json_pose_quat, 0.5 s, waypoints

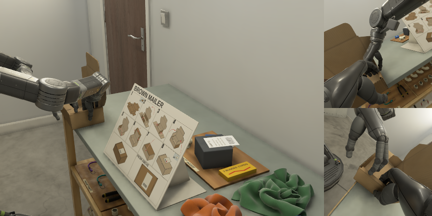R 488 -103 863, 0 1 -100, -8 100 1, 3, tips 15 40 123, 20 58 125, 3 57 124, -13 56 121, -27 55 109. L 393 -87 899, 24 -30 -92, -95 11 -28, 67, tips 15 -6 125, 22 -89 125, 4 -88 125, -12 -89 121, -27 -88 110. Base. Camera 50 -1635 1571, 43 81 -39, 88 -47 -1
{"right": {"position": [0.488, -0.103, 0.863], "rotation": [0.001, 0.042, -0.999, -0.004], "gripper": 0.003, "thumb": [0.015, 0.040, 0.123], "index": [0.020, 0.058, 0.125], "middle": [0.003, 0.057, 0.124], "ring": [-0.013, 0.056, 0.121], "little": [-0.027, 0.055, 0.109]}, "left": {"position": [0.393, -0.087, 0.899], "rotation": [0.008, 0.638, -0.745, 0.195], "gripper": 0.067, "thumb": [0.015, -0.006, 0.125], "index": [0.022, -0.089, 0.125], "middle": [0.004, -0.088, 0.125], "ring": [-0.012, -0.089, 0.121], "little": [-0.027, -0.088, 0.110]}, "base": [0.000, 0.000, 0.000]}

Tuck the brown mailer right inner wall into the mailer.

{"right": {"rotation": [0.000, 0.038, -0.999, -0.003], "gripper": 0.000, "thumb": [0.017, 0.066, 0.110], "index": [0.020, 0.042, 0.119], "middle": [0.004, 0.046, 0.118], "ring": [-0.012, 0.055, 0.120], "little": [-0.027, 0.056, 0.110]}, "left": {"position": [0.394, -0.086, 0.875], "rotation": [0.008, 0.638, -0.745, 0.194], "gripper": 0.056, "thumb": [0.015, -0.005, 0.124], "index": [0.020, -0.086, 0.126], "middle": [0.004, -0.089, 0.125], "ring": [-0.013, -0.089, 0.121], "little": [-0.028, -0.091, 0.108]}}
